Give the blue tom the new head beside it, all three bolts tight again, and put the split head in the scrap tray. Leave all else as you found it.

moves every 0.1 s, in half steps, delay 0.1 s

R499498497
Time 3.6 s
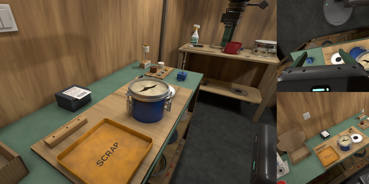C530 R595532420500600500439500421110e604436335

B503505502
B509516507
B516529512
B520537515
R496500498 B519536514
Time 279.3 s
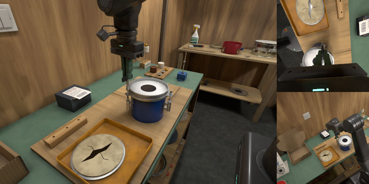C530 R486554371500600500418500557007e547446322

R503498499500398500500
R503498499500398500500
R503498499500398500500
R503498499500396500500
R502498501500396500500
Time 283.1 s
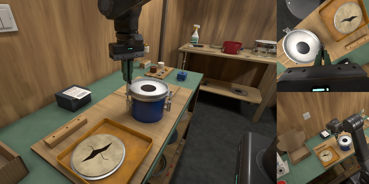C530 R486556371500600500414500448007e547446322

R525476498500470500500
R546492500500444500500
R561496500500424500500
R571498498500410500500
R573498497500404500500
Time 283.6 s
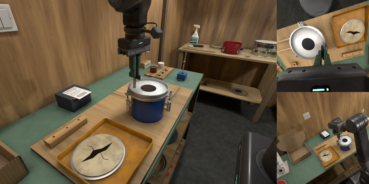C530 R496552371500600500448500414007e556441320

R573498497500404500500
R573498497501404498500
R573496497501404498500
R573496497500406500500
R569498497500412500500
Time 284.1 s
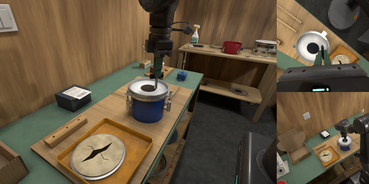C530 R516551370500600500537500407007e569437316

R555502498500428500500
R538506499501448498500
R520504500501472498500
hold
hold
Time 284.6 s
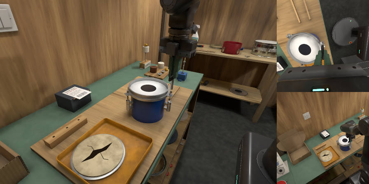C530 R527552370500600500577500436007e573436315

hold
hold
R501504498
R501510498
R501514498
R501514498
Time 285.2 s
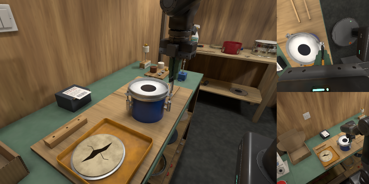C530 R527554370500600500577500436007e573436315

hold
R500500500501500503500
hold
hold
hold
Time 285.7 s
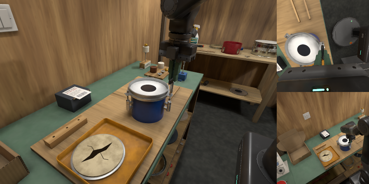C530 R527555370500600500577500436007e572436316

R501500498
R501500498500526500500
R500500500500574500500
R500500500500606500500
R500500500500614500500
R500500500499614502500
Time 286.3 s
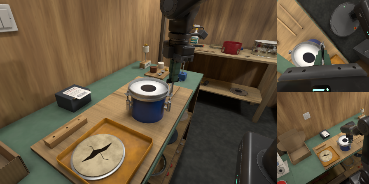C530 R527555370500600500517500401007e572436316

R501500498499614502500
R499500497500614500500
R498500499500614500500
R498500499499616502500
R500500500501616503500
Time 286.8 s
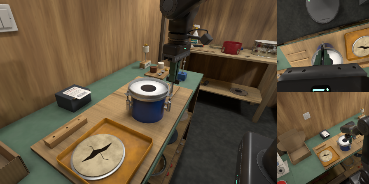C530 R527555370500600500420500440007e572436316

R500500500502614501500
R498500499500614500500
R500500500499616502500
R500500500501616503500
R500498500502614501500
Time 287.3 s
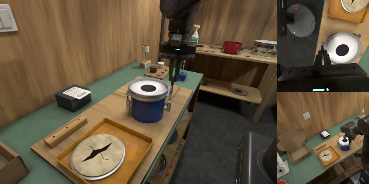C530 R527555370500600500411500545007e572436316

R498498499500614500500
R500500500499614502500
R500500500501614503500
R500500500502616501500
R500498500500616500500
